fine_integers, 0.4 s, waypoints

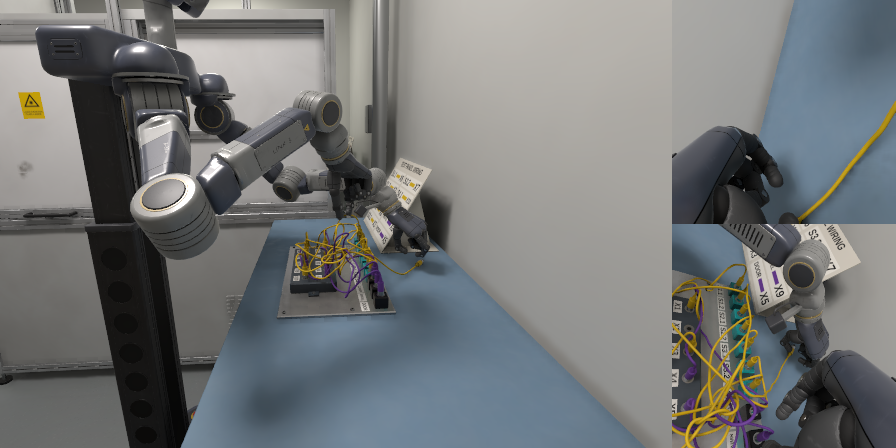R 440 -171 221, 0 0 -100, 58 82 0, 10, tips 15 29 124, 15 64 126, 6 43 74, -10 40 66, -21 39 59. L 641 9 45, 18 19 -97, -71 70 0, 13, tips 17 -27 106, 17 -67 108, 7 -44 74, -10 -40 66, -22 -39 60. Base. Camera 384 -953 405, 5 96 -26, 100 -5 -1
43962,-17079,22066,-9549,-29915,-68,1000,1496,2886,12445,1498,6440,12561,636,4333,7385,-965,4021,6595,-2100,3891,5930,64080,943,4481,-11152,26715,1478,1295,1720,-2733,10639,1721,-6705,10774,656,-4352,7378,-993,-4023,6586,-2156,-3889,5974,0,0,0

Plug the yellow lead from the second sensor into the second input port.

43990,-17073,22051,-9549,-29913,-55,1044,1485,2864,12453,1530,6493,12546,624,4352,7319,-967,4028,6627,-2076,3893,5931,67021,2541,5199,-11151,26699,1470,1347,1721,-2722,10639,1687,-6705,10755,657,-4354,7390,-998,-4018,6578,-2136,-3881,5980,0,1,0
